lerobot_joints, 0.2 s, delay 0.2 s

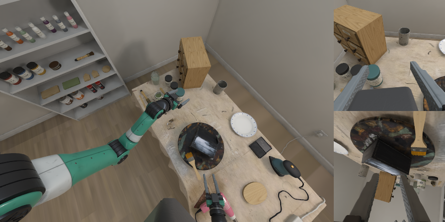R joints 42 -5 81 -122 75 70, 323 -224 183, 64 52 -56, -71 68 -18, 40. L joints 0 13 99 0 -54 0, 535 200 351, 84 0 -54, 0 -100 0, 80. Torso joints 560. Base. Camera 240 39 931, 26 25 -93, 69 -72 0
{"right_j1.pos": 42.0, "right_j2.pos": -5.4, "right_j3.pos": 81.1, "right_j4.pos": -122.3, "right_j5.pos": 74.5, "right_j6.pos": 70.4, "right_grip.pos": 50, "left_j1.pos": 0.0, "left_j2.pos": 12.7, "left_j3.pos": 98.7, "left_j4.pos": 0.1, "left_j5.pos": -54.1, "left_j6.pos": -0.1, "left_grip.pos": 100, "t1.pos": 559.9, "forward.pos": 0.0, "left.pos": 0.0, "turn_left.pos": 0.0}

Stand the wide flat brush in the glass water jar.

{"right_j1.pos": 38.5, "right_j2.pos": -0.5, "right_j3.pos": 83.6, "right_j4.pos": -138.6, "right_j5.pos": 86.8, "right_j6.pos": 75.2, "right_grip.pos": 50, "left_j1.pos": 0.0, "left_j2.pos": 12.7, "left_j3.pos": 98.7, "left_j4.pos": 0.0, "left_j5.pos": -54.1, "left_j6.pos": 0.0, "left_grip.pos": 100, "t1.pos": 559.9, "forward.pos": 0.0, "left.pos": 0.2, "turn_left.pos": 0.0}
